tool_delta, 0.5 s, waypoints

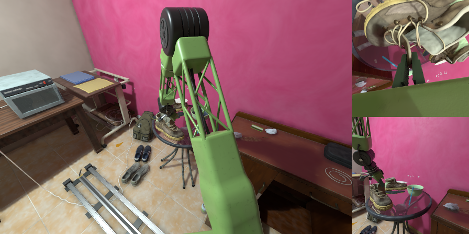R -19 646 837, 18 86 48, -76 -18 63, 10. Base. Camera 793, 0 60 80, 100 0 0

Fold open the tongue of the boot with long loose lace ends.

R498494498490500505490 B500500500
